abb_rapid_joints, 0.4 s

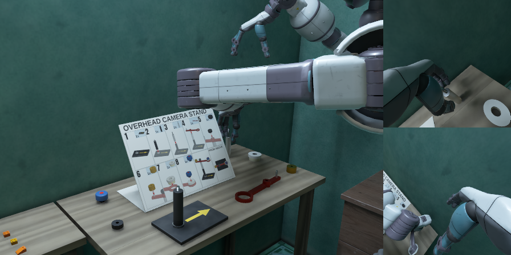R joints 81 72 -25 124 -106 96 -140, 592 -383 467, 0 0 -100, 100 0 0, 119, tips 21 -14 152, 34 130 154, 9 130 155. L joints 104 -1 -101 87 46 -63 72, 656 -344 102, 0 0 -100, -86 51 0, 50, tips 22 -23 153, 34 -93 155, 9 -93 155. Torso joints 476. Camera 33 1043 627, 48 -82 -31, -86 -51 1
T_ROB_R: MoveAbsJ [81.2,72.3,-25.3,124.3,-105.7,96.2,-139.5], vmax, fine, tool0;
T_ROB_R: g_MoveTo 119.0;
T_ROB_R: Set_thumb [21.3,-13.6,151.9];
T_ROB_R: Set_index [33.8,129.7,153.6];
T_ROB_R: Set_middle [8.9,130.2,154.5];
T_ROB_L: MoveAbsJ [104.3,-1.5,-101.3,86.6,45.9,-62.8,71.6], vmax, fine, tool0;
T_ROB_L: g_MoveTo 49.6;
T_ROB_L: Set_thumb [21.7,-23.2,152.9];
T_ROB_L: Set_index [33.5,-93.4,154.6];
T_ROB_L: Set_middle [9.2,-93.0,154.8];
Set_torso [476.1];

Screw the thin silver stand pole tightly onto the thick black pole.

T_ROB_R: Set_thumb [21.2,-13.5,151.9];
T_ROB_R: Set_index [33.9,129.7,153.6];
T_ROB_R: Set_middle [8.3,130.2,154.5];
T_ROB_L: MoveAbsJ [102.7,-1.5,-100.9,86.1,44.3,-62.8,71.4], vmax, fine, tool0;
T_ROB_L: g_MoveTo 49.4;
T_ROB_L: Set_thumb [21.8,-22.9,152.9];
